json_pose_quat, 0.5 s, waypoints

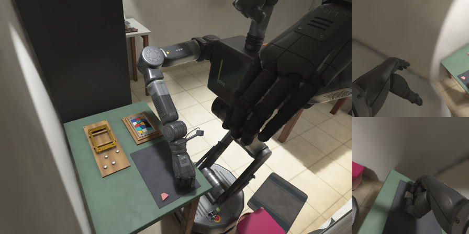R 367 164 3, 0 3 -100, 16 99 3, 6, tips 17 31 107, 18 61 108, 7 43 74, -10 40 66, -21 39 59. L 456 401 577, 0 0 -100, -100 0 0, 96, tips 15 12 123, 21 -106 124, 4 -106 125, -13 -107 122, -28 -104 102. Base. Camera 689 528 756, -43 -63 -65, -85 52 6
{"right": {"position": [0.367, 0.164, 0.003], "rotation": [0.000, -0.081, -0.997, -0.017], "gripper": 0.006, "thumb": [0.017, 0.031, 0.107], "index": [0.018, 0.061, 0.108], "middle": [0.007, 0.043, 0.074], "ring": [-0.010, 0.040, 0.066], "little": [-0.021, 0.039, 0.059]}, "left": {"position": [0.456, 0.401, 0.577], "rotation": [0.002, 0.707, -0.707, 0.000], "gripper": 0.096, "thumb": [0.015, 0.012, 0.123], "index": [0.021, -0.106, 0.124], "middle": [0.004, -0.106, 0.125], "ring": [-0.013, -0.107, 0.122], "little": [-0.028, -0.104, 0.102]}, "base": [0.000, 0.000, 0.000]}

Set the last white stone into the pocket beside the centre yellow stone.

{"right": {"gripper": 0.000, "thumb": [0.018, 0.034, 0.105], "index": [0.019, 0.057, 0.107], "middle": [0.007, 0.043, 0.069], "ring": [-0.010, 0.040, 0.061], "little": [-0.020, 0.039, 0.056]}}
